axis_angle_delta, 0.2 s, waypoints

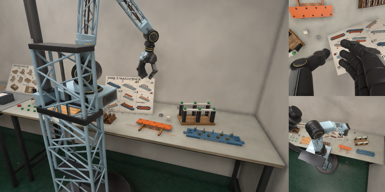R 427 -207 342, 13 14 -98, 6 99 15, 24, tips 0 -30 176, 30 17 178, 0 17 178, -30 17 178. Base. Camera -694 -687 653, 85 38 -36, 41 -91 2

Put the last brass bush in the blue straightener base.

position: 1.2 5.5 0.1; rotation: 0.84 -0.26 0.47 0.9; gripper: 0.9; thumb: 0.0 1.2 0.0; index: 0.0 -0.3 0.0; middle: 0.0 -0.3 0.0; ring: 0.0 -0.3 0.0
base: 0.0 0.0 0.0
